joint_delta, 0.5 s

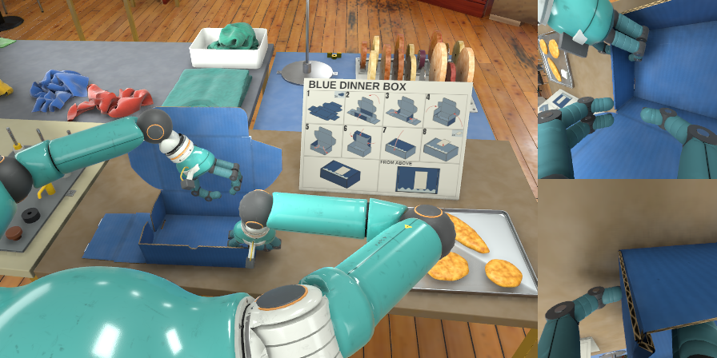R joints 73 60 -67 126 52 -75 -6, 449 -121 18, 37 15 -92, -5 99 15, 5, tips 0 -14 129, 12 9 131, -12 8 131. L joints 90 39 -61 90 92 -66 -27, 517 -63 127, 5 -55 -84, 5 84 -55, 32, tips 0 25 129, 12 -24 131, -12 -24 131. Torso joints 449. Base. Camera -206 -256 805, 75 10 -65, 9 -99 -5

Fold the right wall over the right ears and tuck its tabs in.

R498499499499499502500495t500504499i500496498m500494496 L548353466377464529531501t500499500i500500500m500500499 B500500500
